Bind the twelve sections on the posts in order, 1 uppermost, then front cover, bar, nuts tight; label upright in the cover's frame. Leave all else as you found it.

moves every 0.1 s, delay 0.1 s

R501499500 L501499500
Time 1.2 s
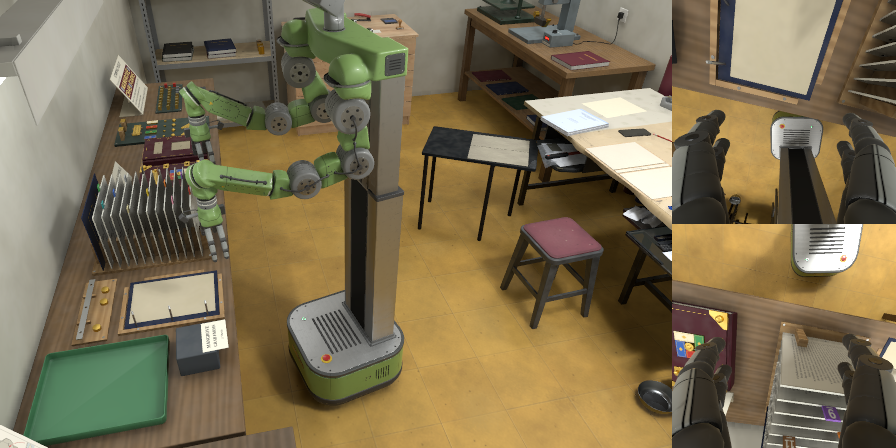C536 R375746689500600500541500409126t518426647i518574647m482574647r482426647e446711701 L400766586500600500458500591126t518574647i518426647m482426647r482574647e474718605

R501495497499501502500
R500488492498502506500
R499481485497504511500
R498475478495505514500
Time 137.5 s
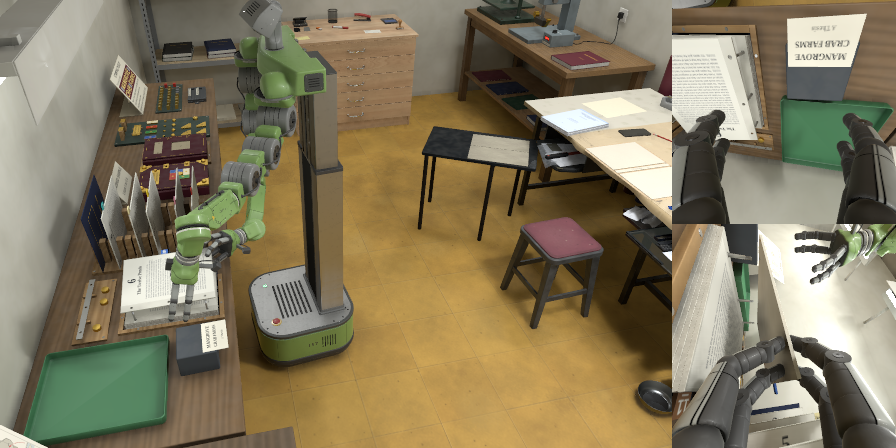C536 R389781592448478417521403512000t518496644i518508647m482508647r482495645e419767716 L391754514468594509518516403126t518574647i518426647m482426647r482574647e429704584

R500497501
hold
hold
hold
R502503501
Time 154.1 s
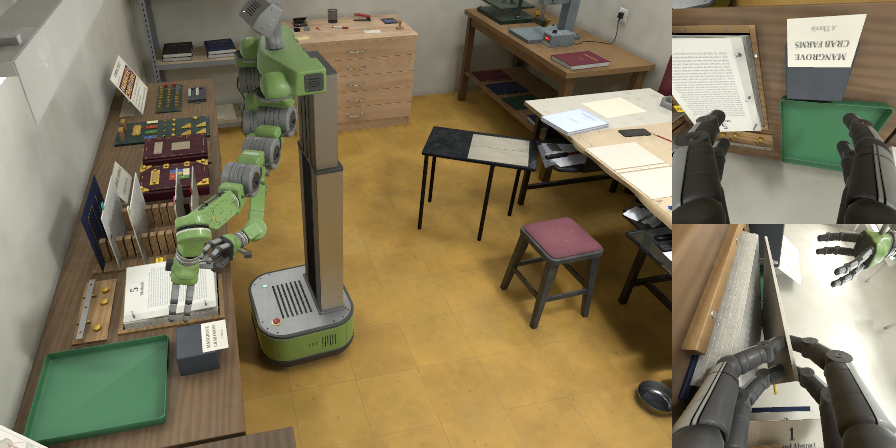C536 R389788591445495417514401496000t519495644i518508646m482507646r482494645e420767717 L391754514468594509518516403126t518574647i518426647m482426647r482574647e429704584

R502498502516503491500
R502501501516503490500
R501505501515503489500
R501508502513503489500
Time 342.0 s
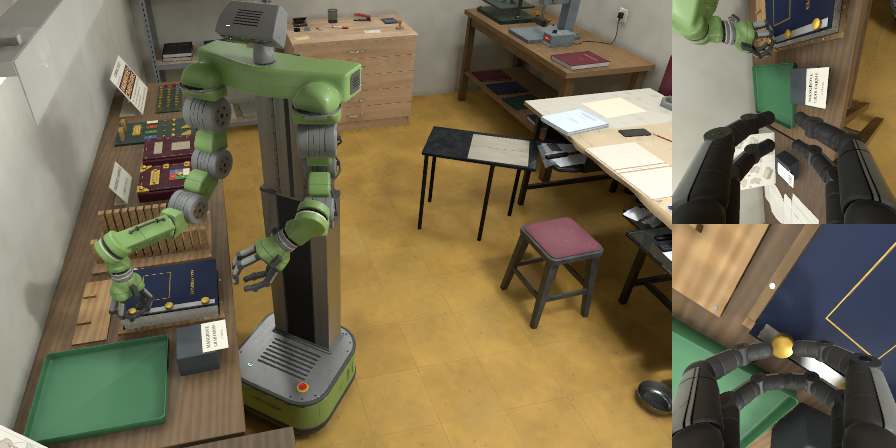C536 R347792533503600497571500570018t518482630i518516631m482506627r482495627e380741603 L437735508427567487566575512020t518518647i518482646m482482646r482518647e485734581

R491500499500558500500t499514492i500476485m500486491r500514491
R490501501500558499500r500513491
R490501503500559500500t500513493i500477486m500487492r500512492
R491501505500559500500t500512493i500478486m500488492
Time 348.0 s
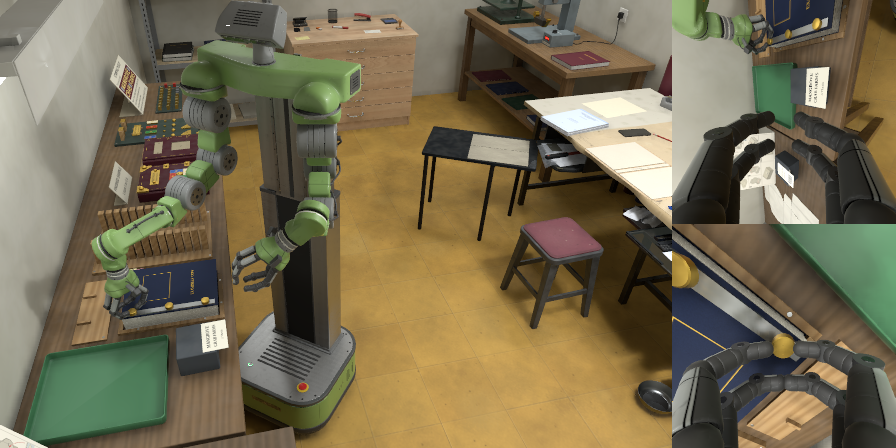C536 R340792539496600503433500426018t518483631i518517630m482506625r482494625e380729605 L437735508427567487566575512020t518518647i518482646m482482646r482518647e485734581

R504502504500536500500
R504502503500532500500
R504502502500524500500
hold
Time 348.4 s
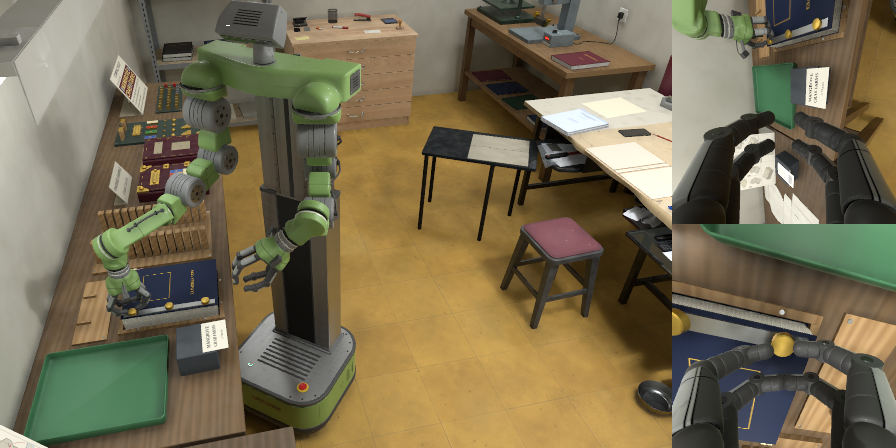C536 R342792541498600505407500463017t516483631i518516630m482505625r482494626e380726605 L437735508427567487566575512020t518518647i518482646m482482646r482518647e485734581

R502502499500504500500
hold
hold
R503502500500511500500
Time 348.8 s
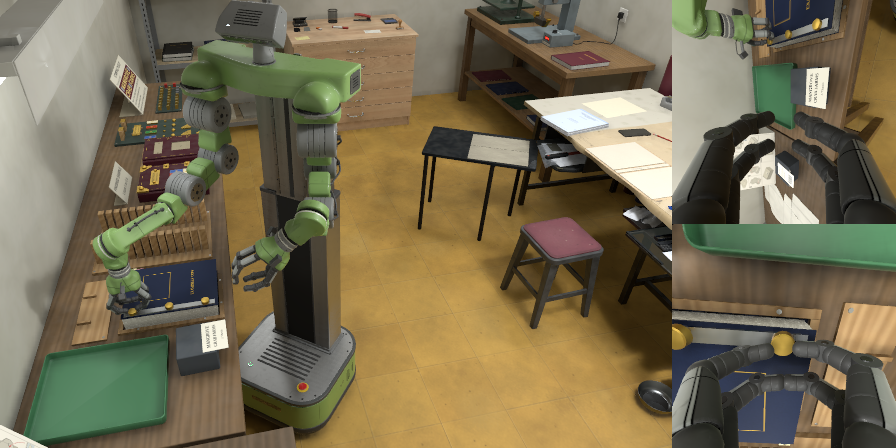C536 R342792541499600504405500469017t516483631i518516630m482505625r482494626e380726605 L437735508427567487566575512020t518518647i518482646m482482646r482518647e485734581

R504502500500521500500
R505502500501530500500
R506502500501534500500t502520487i499472481r500516488
R506502499500533500500i499472480
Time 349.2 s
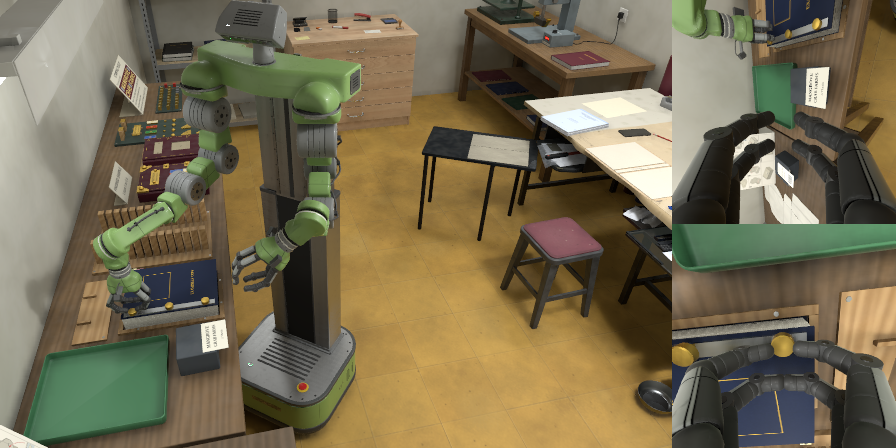C536 R344792541500600505400500499018t516483631i518517630m482505625r482494626e380724605 L437735508427567487566575512020t518518647i518482646m482482646r482518647e485734581

R505503498500528500500i498472480
R503503496500518500500i498472480
Rt501518487i498474482m500486491r500515490
Rt501517488i498475484m500487492r500514491
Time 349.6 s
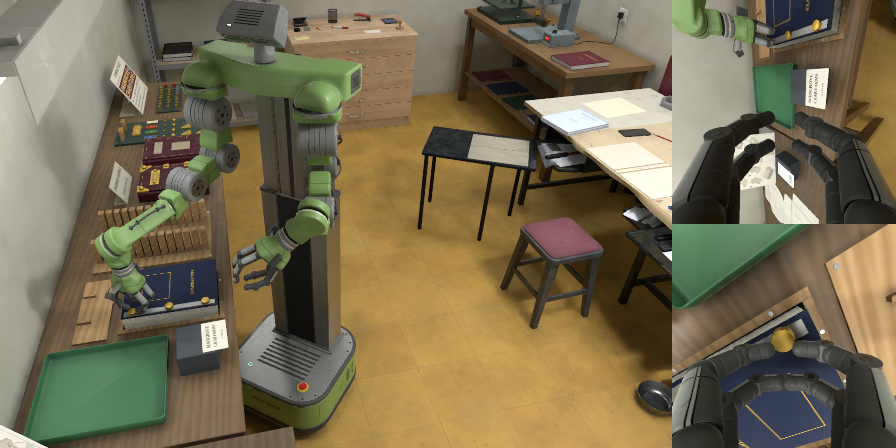C536 R346792542502600504404500529017t517484631i518516630m482505625r482494626e380723606 L438734508427567486565575512020t518518647i518482646m482482646r482518647e485734581

Rt501516489i498476485m500488493r500512492
Ri500477486m500489493
R499501496t501512493i500482490m500492495r500509495
R499495496501497500500t500504497i500493497m500497498r500503498
R499488496500492500500t500499500i500500501m500501500r500499500
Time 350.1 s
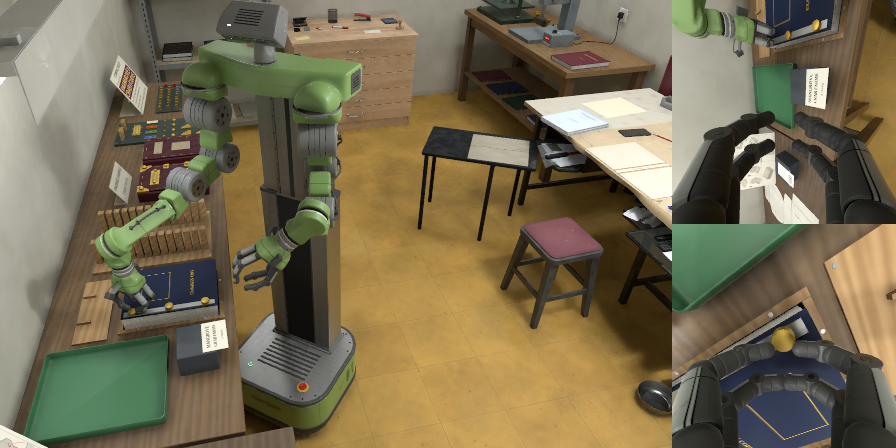C536 R346792542502600505405500530016t518484631i518516631m482506626r482494626e380723606 L438734508427567487566575512020t518518647i518482646m482482646r482518647e485734581

R499483496500480500500t500498500i500501500
R501482499500468500500t500497500i500502498m500502500r500498500
R503482500499457501500t500496500i500503498m500505501r500495501
R504488503500450500500t500493500i500509500m500513503r500487503
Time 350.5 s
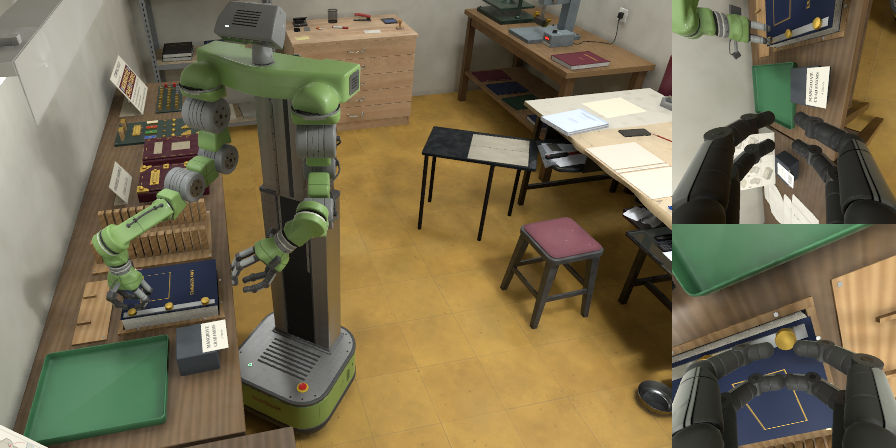C536 R345787540501600505400500504019t517482631i518517631m482507626r482492627e381722606 L437735507427567487566574512020t518518647i518482646m482482646r482518647e485734581

R504491501500446500500t501494500i500508500m500515503r500486503
R504496498500445500500i500504500m500512503r500488503
R505500496500446500500
R506500496500446500500m500503501
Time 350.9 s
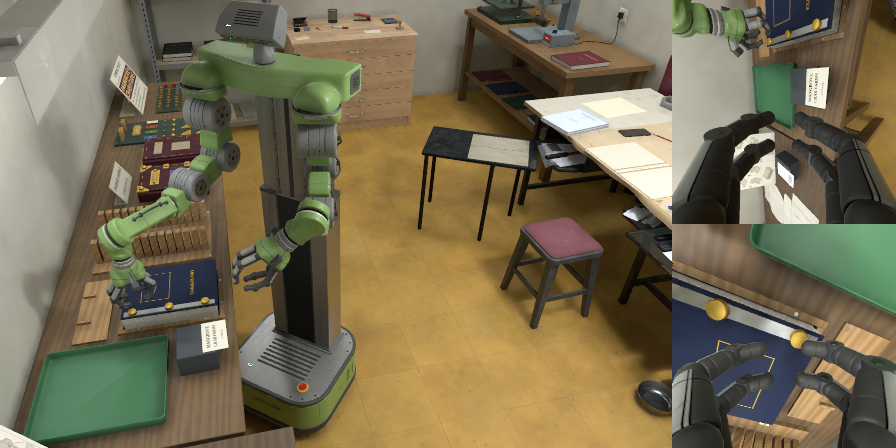C536 R347783540496600504425500434034t518475631i518525631m482521629r482479630e383724607 L437735508427567487566575512020t518518647i518482646m482482646r482518647e485734581

R507500497500445500500
R508499498500446500500r500499500
R510499497500445500500
R512499497500445500500
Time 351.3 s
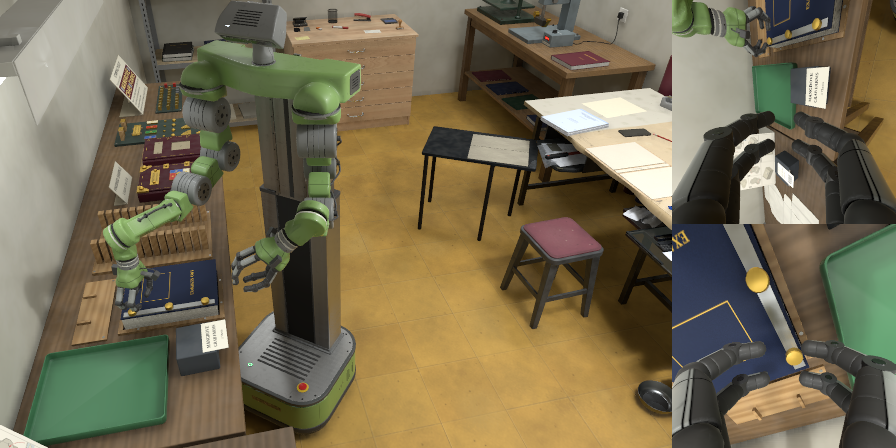C536 R350784538495600500503500400034t518475631i518525631m482524630r482476631e385729609 L437735508427567487566575512020t518518647i518482646m482482646r482518647e485734581

R513500497500446500500
R513500497500446500500
R515500498500445500500
R515500499500445500500
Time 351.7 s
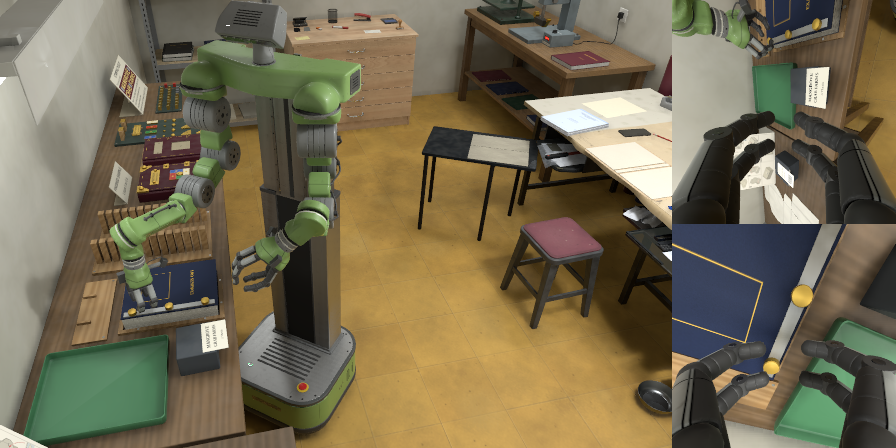C536 R354784536496600496566500425034t518475631i518525631m482524630r482476631e386731610 L437735508427567487566575512020t518518647i518482646m482482646r482518647e485734581

R516500501500445500500
R516499502500446500500
R517499503500445500500
R517499504500445500500
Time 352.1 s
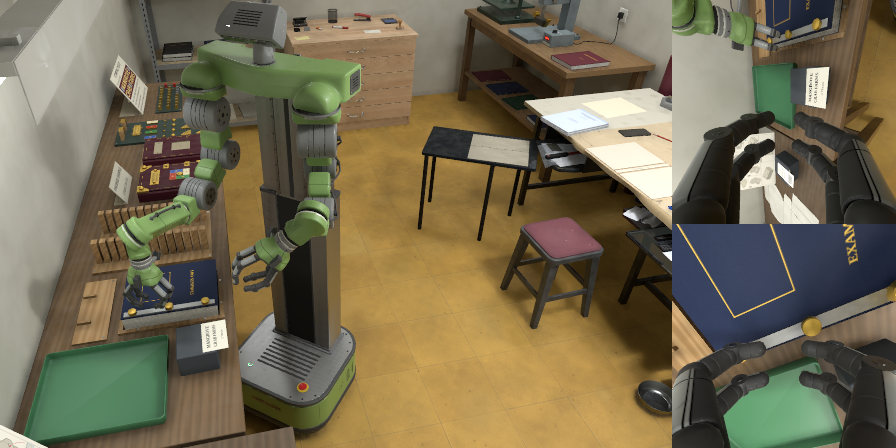C536 R362784536500600495600500503034t518475631i518525631m482524630r482476631e388735611 L437735508427567487566575512020t518518647i518482646m482482646r482518647e485734581

R517501505500446500500
R516501506500446500500
R515503508500445500500
R514504509500446500500
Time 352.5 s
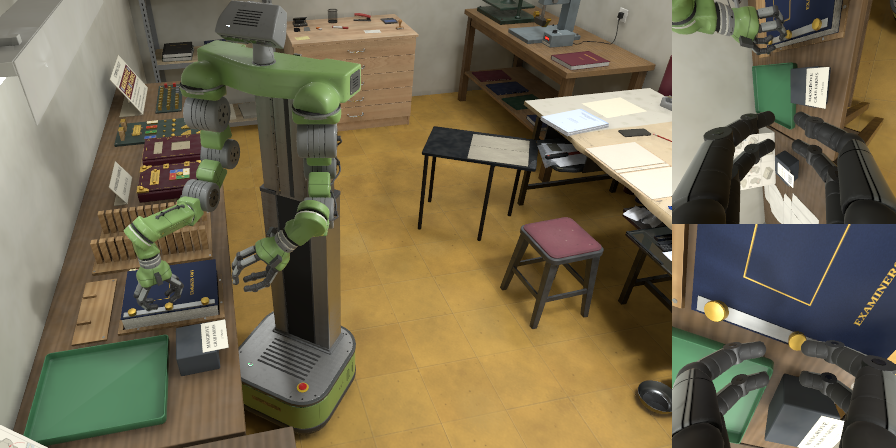C536 R368784538503600496575500566034t518475631i518525631m482524630r482476631e389737612 L437735508427567487566575512020t518518647i518482646m482482646r482518647e485734581

R513507509500451500500
R511507508500456500500
R507506507500465500500
R505504506500475500500
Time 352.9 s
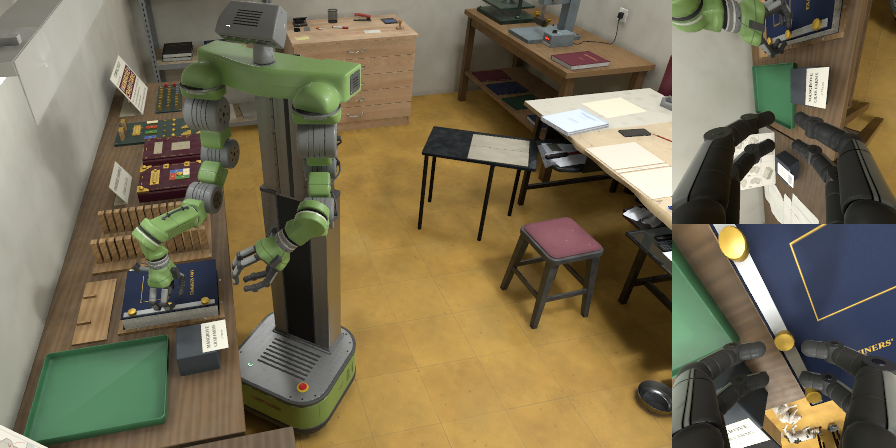C536 R374787541505600499506500600034t518475631i518525631m482524630r482476631e391741615 L437735508427567487566575512020t518518647i518482646m482482646r482518647e485734581

R503508504500486500500
R501512502
R500512501
R500509500
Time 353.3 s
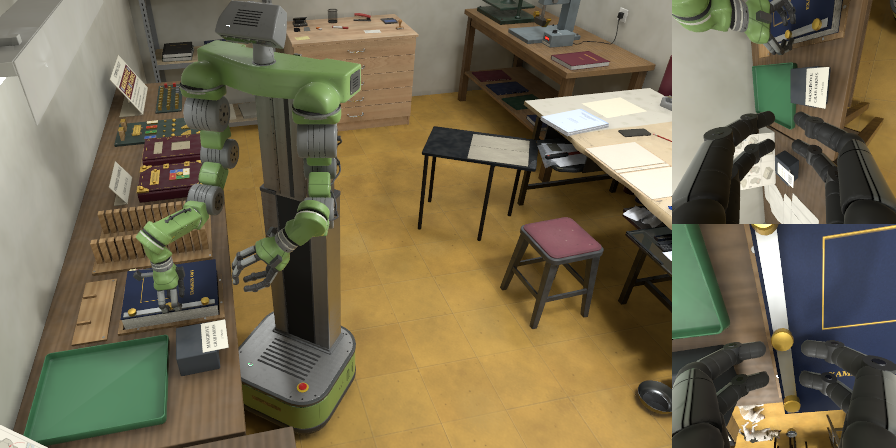C536 R375790542505600500488500599034t518475631i518525631m482524630r482476631e392743615 L437735508427567487566575512020t518518647i518482646m482482646r482518647e485734581

hold
hold
hold
hold
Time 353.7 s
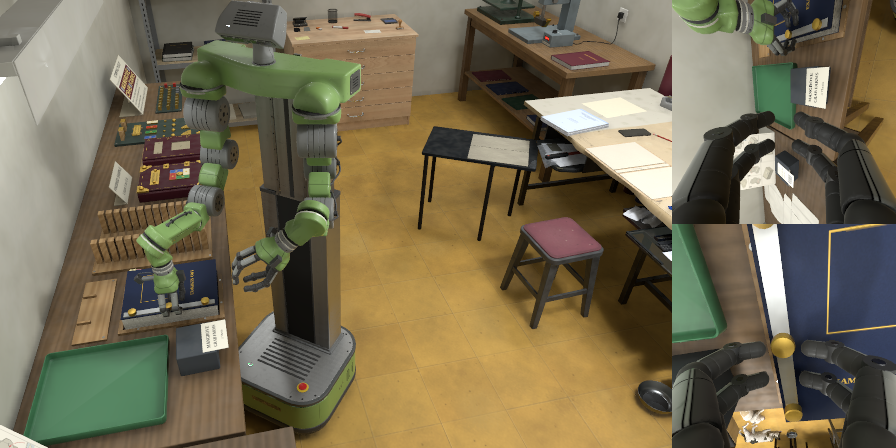C536 R375793542505600500489500599034t518475631i518525631m482524630r482476631e392744615 L437735508427567487566575512020t518518647i518482646m482482646r482518647e485734581

Rt500506500i500494500m500495501r500506500
Rt500512500i500489500m500489501r500511500
R500500501t500512500i500488500m500488500r500512500
Rt500500499i500494500m500494500r500505500
Rt500495499i500500499m500496500r500505500
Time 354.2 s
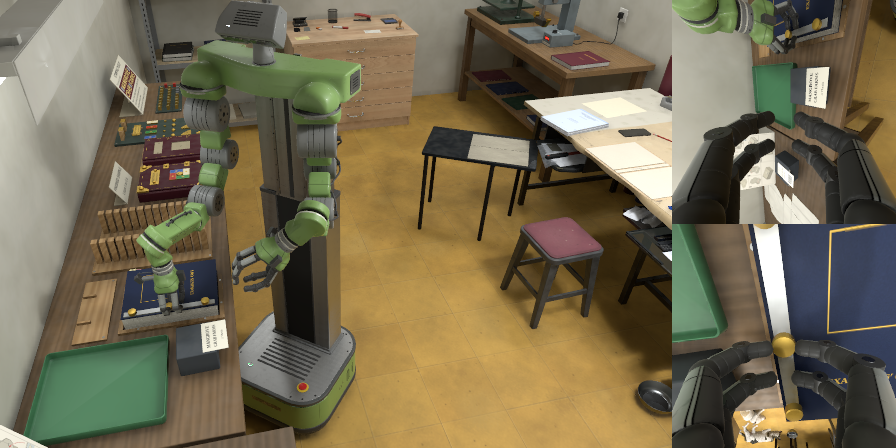C536 R375792542505600500489500599020t518482632i518519632m482513631r482486631e392744615 L437735507427567487566575512020t518518647i518482646m482482646r482518647e485734581

Rt500504495i500487492m500491494r500509494
Rt500514492i500478486m500481487r500519487
Rt500519489i500472480m500476481r500523482
R500499499500509500500m500482487r500517488
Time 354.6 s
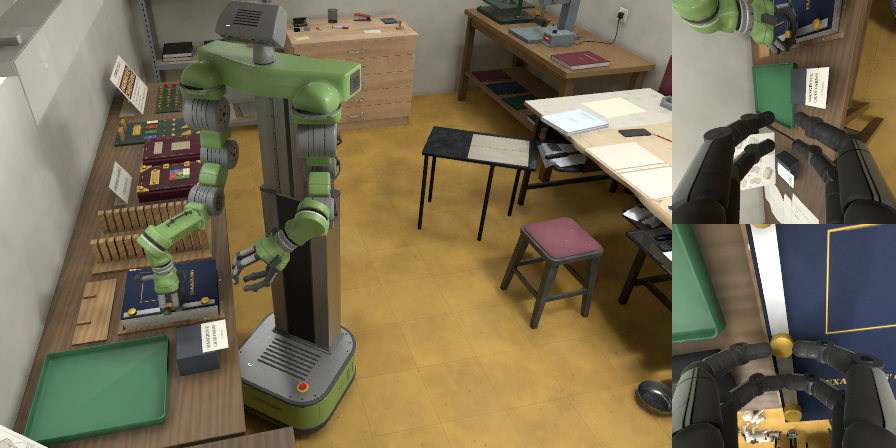C536 R375793542505600500489500599019t518481630i518516630m482506626r482494626e392744615 L437735508427567487566575512020t518518647i518482646m482482646r482518647e485734581

R500500497500524500500t500520489i500470480m500480487r500519488
R499500495500540500500
R498500493500551500500m500480486
R496500493500557499500t501518489i500471480m500481486
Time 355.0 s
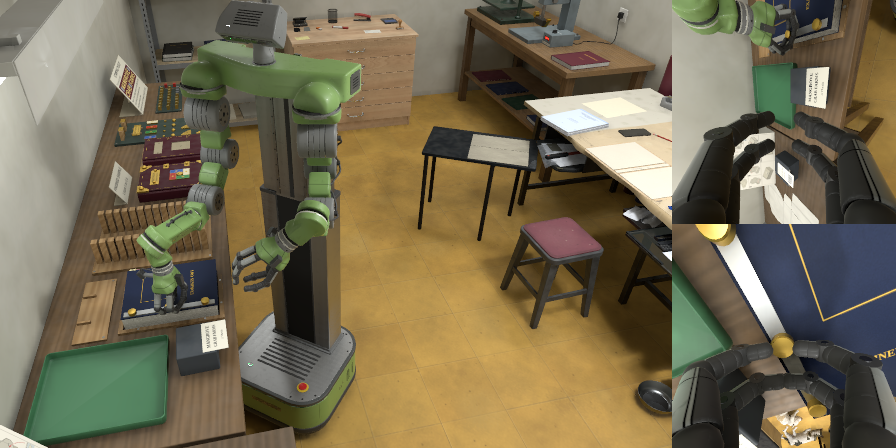C536 R375792540505600498529501596018t517482630i518516631m482505627r482494627e392743615 L437735508427567487566575512020t518518647i518482646m482482646r482518647e485734581

R494501494500559499500t501517489i500472481m500483487r500517488
R492501495500558500500t501516490i500474483m500484489r500516489
R491501497500558500500t501515491i500475485m500486490r500514491
R490501499500559500500t501514492i500476486m500487491r500513492
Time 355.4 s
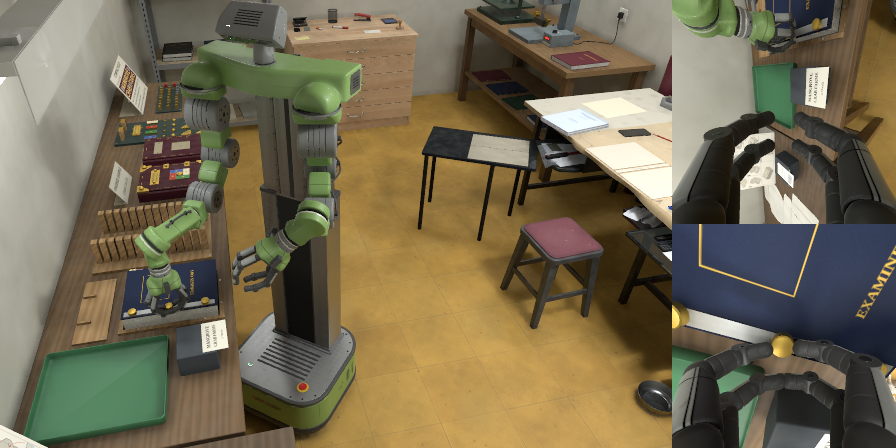C536 R372792537502600495591500542018t518482631i518516631m482505628r482494627e391740614 L438735507427567487566575512020t518518647i518482646m482482646r482518647e485734581

R490501502500559500500t500513493i500478487m500488492r500512493
R490501504500558500500t499512493m500489493r500511494
R491501506500558500500i500479488m500490493r500510494
R492501508500559500500t500511494i500480489
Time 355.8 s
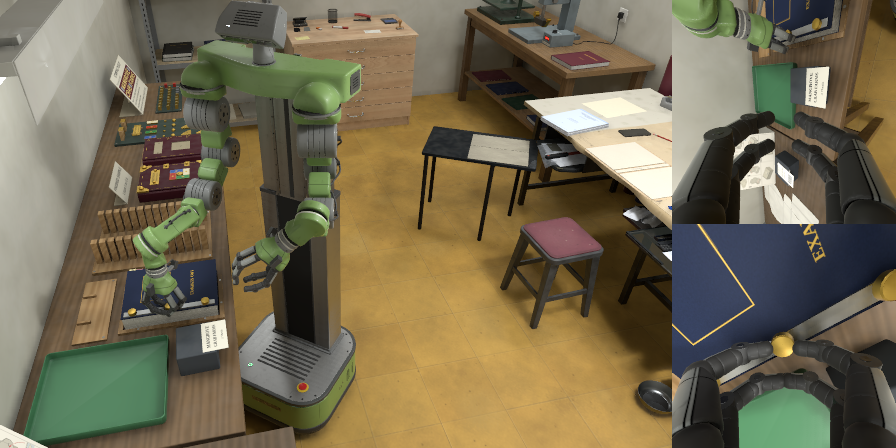C536 R368792537498600495592500460018t518482631i518516631m482505628r482494627e391737614 L437735507427567487566575512020t518518647i518482646m482482646r482518647e485734581

R493501509500559500500m500491494e500497503
R495501511500558500500r500509495
R497501512500558500500
R499501512500559500500t500510494i500481489
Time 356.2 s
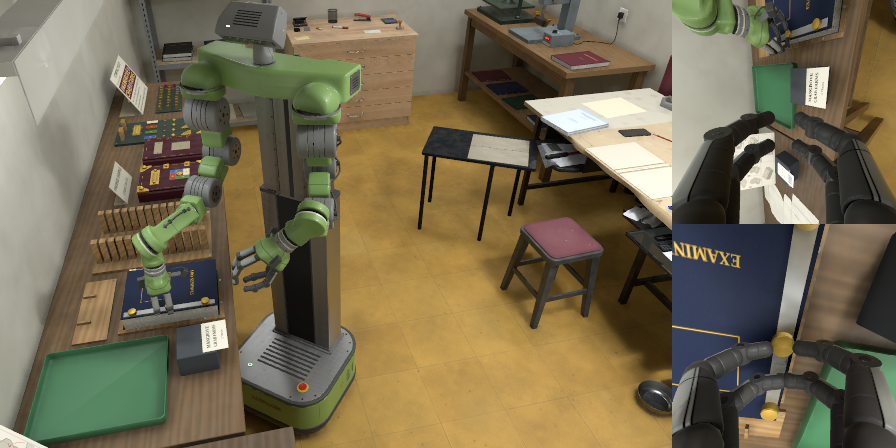C536 R365792540495600499521500402018t518482631i518516632m482505628r482494627e391733615 L437735507427567487566574512020t518518647i518482646m482482646r482518647e485734581

R501501512500559500500
R503501512500558500500
R505501511501558500500
R507501510501559500500
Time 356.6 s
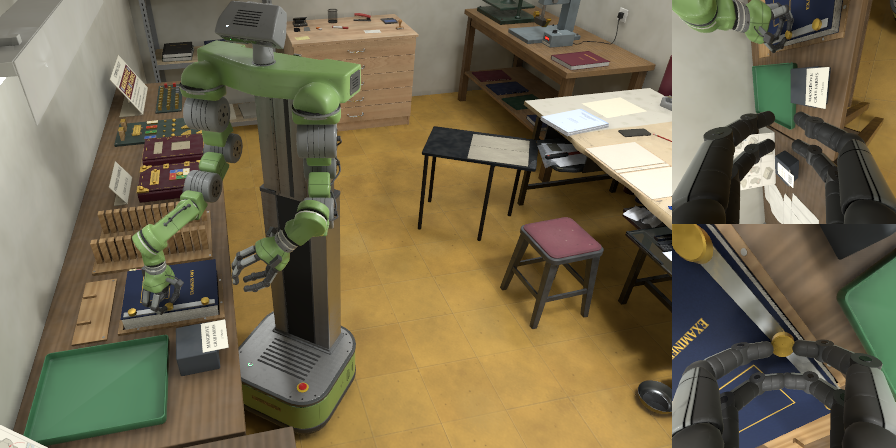C536 R366792544496600502450499414018t518482631i518517632m482505628r482494627e391730616 L437735508427567487566575512020t518518647i518482646m482482646r482518647e485734581

R508501508500559500500
R509501506500558500500
R510501504500558500500
R510500503500554500500
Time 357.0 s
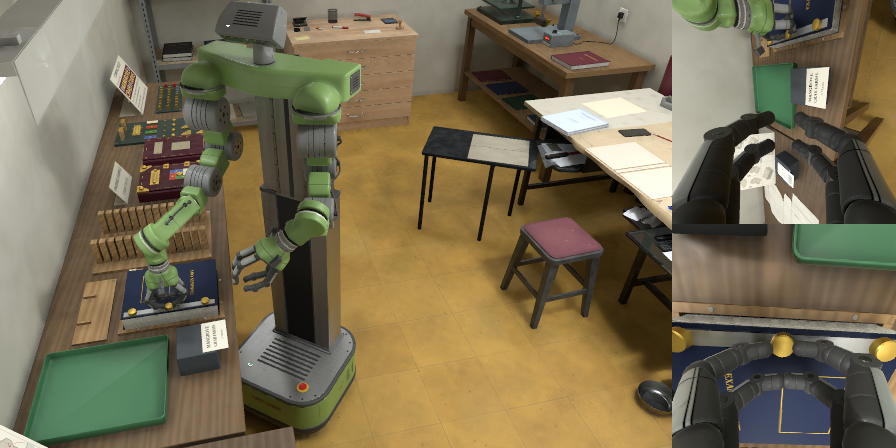C536 R369792546499600505402500481018t518482631i518516632m482505628r482494627e392726617 L437735508427567487566575512020t518518647i518482646m482482646r482518647e485734581

R509501501500548499500
R507501499500535499500
R503502500501517500500
hold
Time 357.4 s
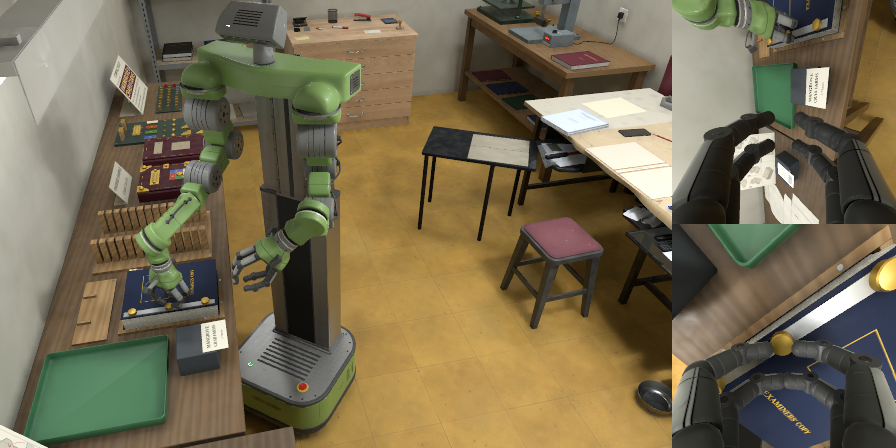C536 R372792546502600504408500539017t518482630i518516630m482505628r482494627e392722617 L437735508427567487566575512020t518518647i518482646m482482646r482518647e485734581

hold
R501502501500498499500t500508496i500485493m500493495r500507496
R500502501500497499500t500503499i500495498m500497499r500503499
R500502501500495500500t500499500i500500501m500501500r500499500
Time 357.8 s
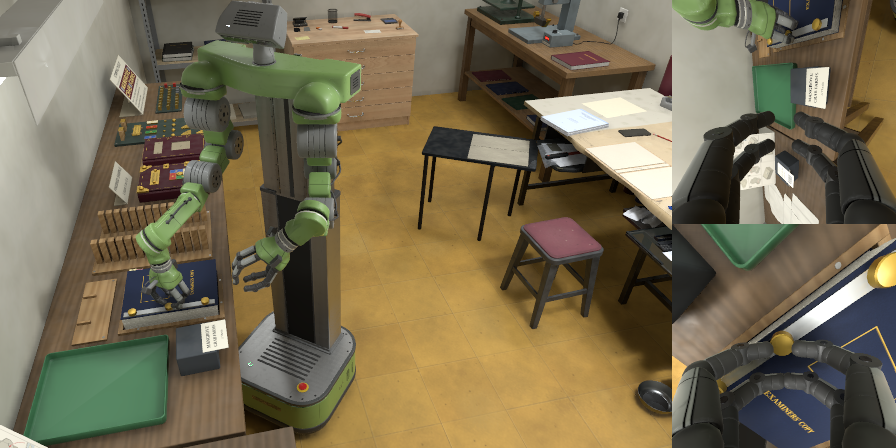C536 R372792546502600504408500539017t518482630i518516630m482506628r482494628e392722617 L437735508427567487566575512020t518518647i518482646m482482646r482518647e485734581

R500502501501492500500t500498500i500501500
R499501501501484500500t500497500i500502500m500502500r500498500
R497501501500474500500t500497500i500502500m500502500r500498500
R494501500500463500500t500495500i500505500m500507500r500493500
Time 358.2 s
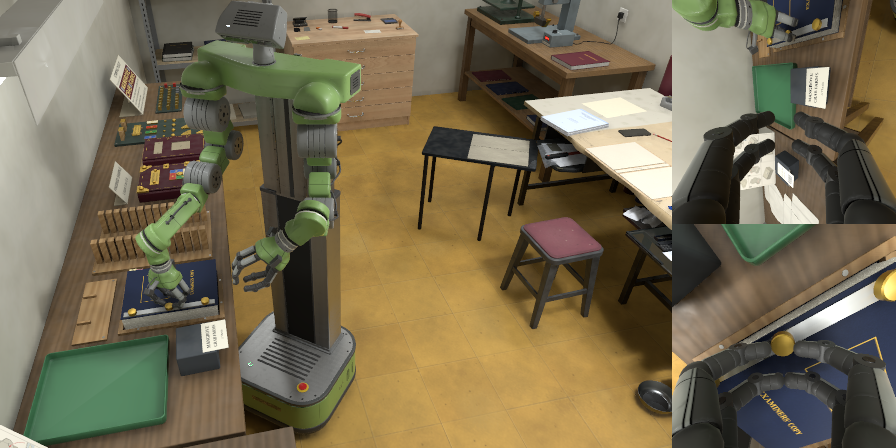C536 R371792546501600505403500524022t518480630i518518630m482507628r482492628e392722617 L437735508427567487566575512020t518518647i518482646m482482646r482518647e485734581

R493500500500455500500t500494500i500509500m500514501r500487501
R493499500500451500500t500498501i500509500m500514502r500487502
R493499499500451500500i500503500
R494499497500451500500i500498500
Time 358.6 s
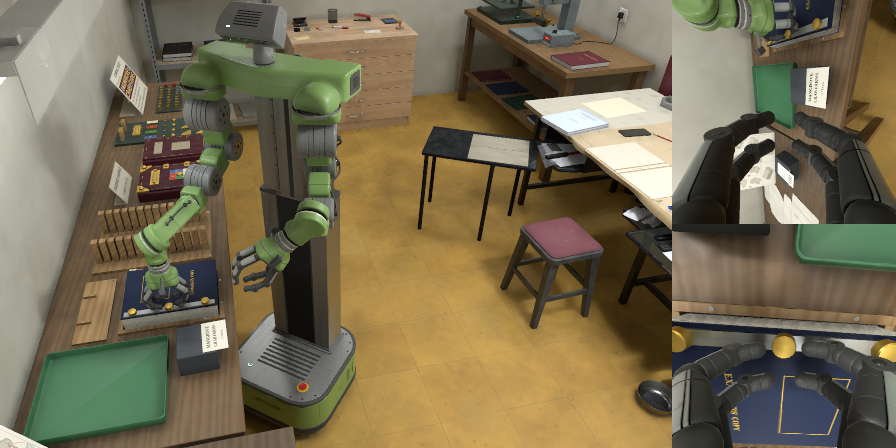C536 R368793546498600505408500461035t518475631i518526631m482520630r482480629e392725617 L437735507427567487566575512020t518518647i518482646m482482646r482518647e485734581

R495499496500451500500t500501500r500498501
R496499496500456500500
R497500497500465500500
R498500498500479500500r500499500
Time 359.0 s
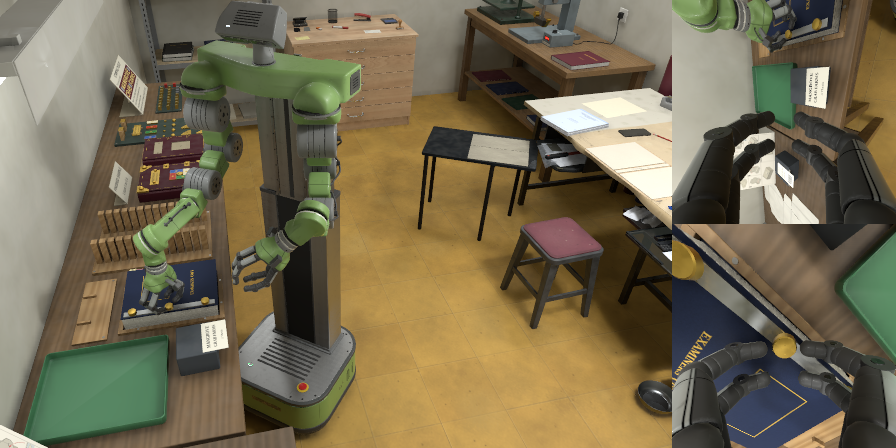C536 R366793544496600503451500413031t518476631i518524630m482523630r482477630e391728616 L437735508427567487566575512020t518518647i518482646m482482646r482518647e485734581

hold
hold
hold
R501499500
hold
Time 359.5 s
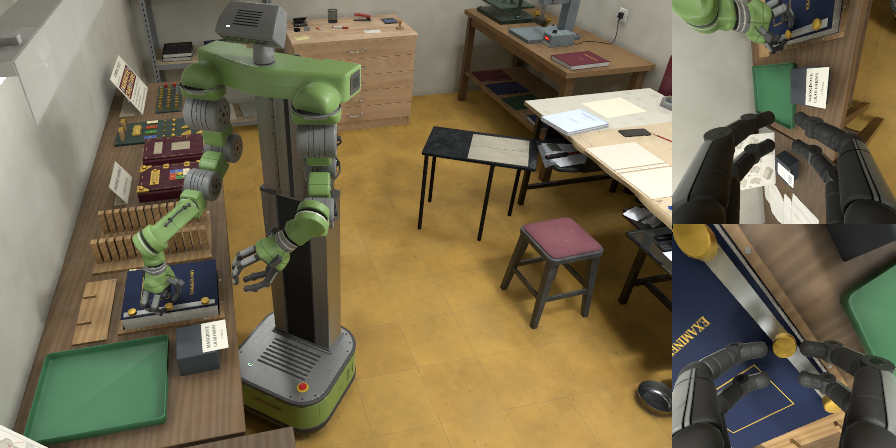C536 R366793544495600502462500408031t518476631i518523630m482523630r482476630e391729616 L437735508427567487566575512020t518518647i518482646m482482646r482518647e485734581

hold
R500500500
hold
hold
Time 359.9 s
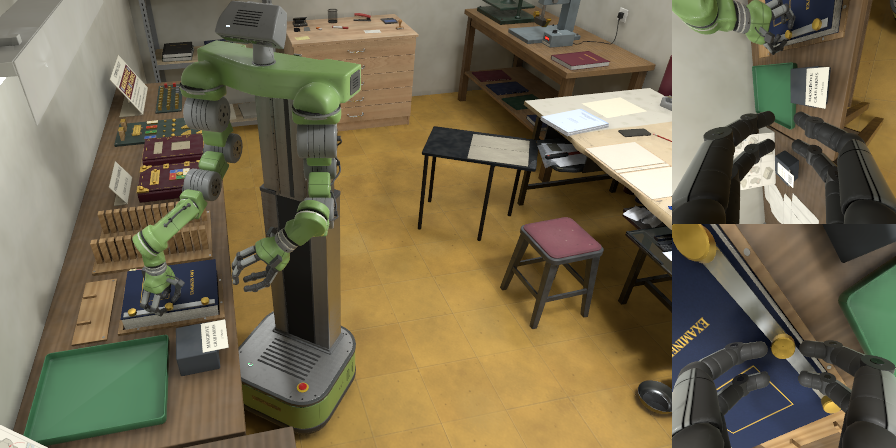C536 R366793543495600502462500408031t518476631i518523630m482523630r482476630e391729616 L437735508427567487566575512020t518518647i518482646m482482646r482518647e485734581

Rt500503500i500497500m500498500r500503500
Rt500509500i500492500m500492500r500508500
Rt500512500i500488500m500488500r500512500
Rt500502500i500497500m500497500r500503500
Rt500502496i500494495m500496496r500505496
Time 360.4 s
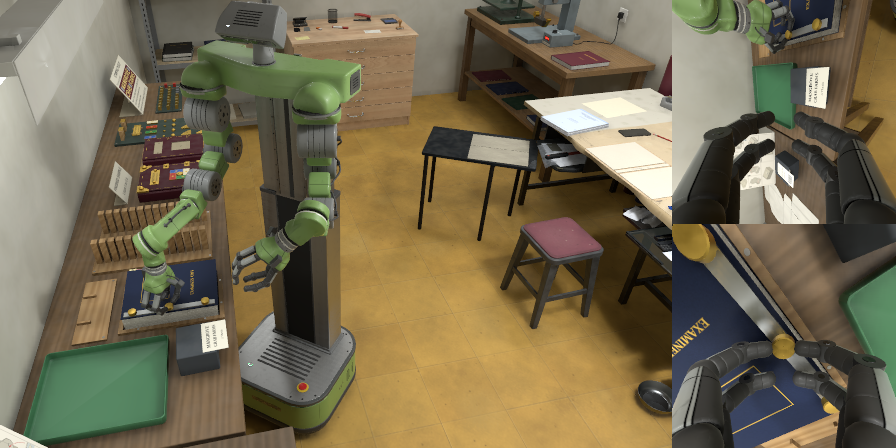C536 R366792543495600502462500408020t518482632i518518632m482515631r482485631e391729616 L437735508427567487566575512020t518518647i518482646m482482646r482518647e485734581

Rt500509491i500483488m500488490r500513490
Rt500516488i500475482m500479484r500522484
Rt500514492i500480487m500485490r500515490
R500500502500501500500t501519491i500475486m500485493r500514493
